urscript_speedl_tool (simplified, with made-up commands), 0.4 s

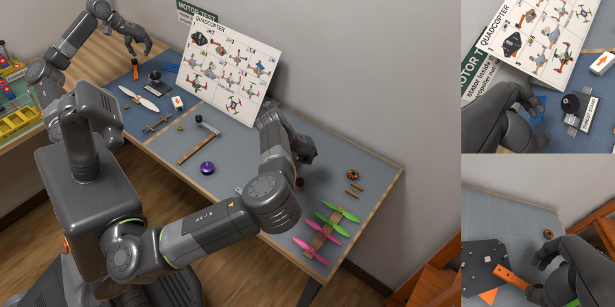R 210 843 698, 0 100 0, 98 0 20, 31, tips 15 24 124, 24 70 125, 7 70 125, -10 40 66, -21 39 60. L -363 775 1199, -2 100 8, -97 0 -24, 29, tips 15 -25 124, 24 -69 125, 6 -69 125, -10 -40 65, -21 -39 59. Base. Camera 935, 0 76 65, 100 0 0

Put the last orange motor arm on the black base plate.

right: speedl(in_tool([0.000, 0.000, 0.000, 0.00, 0.00, 0.00]), a=5)
right: rq_move(171)
right: set_thumb([0.000, 0.000, 0.000])
right: set_index([0.000, 0.000, 0.000])
right: set_middle([0.000, 0.000, 0.000])
right: set_ring([0.000, 0.000, 0.000])
right: set_little([0.000, 0.000, 0.000])
left: speedl(in_tool([-0.175, 0.092, 0.126, 0.01, -0.07, 0.07]), a=5)
left: rq_move(170)
left: set_thumb([0.000, 0.000, 0.000])
left: set_index([0.000, 0.000, 0.000])
left: set_middle([0.000, 0.000, 0.000])
left: set_ring([0.000, 0.000, 0.000])
left: set_little([0.000, 0.000, 0.000])
set_base([0.000, 0.000, 0.000])
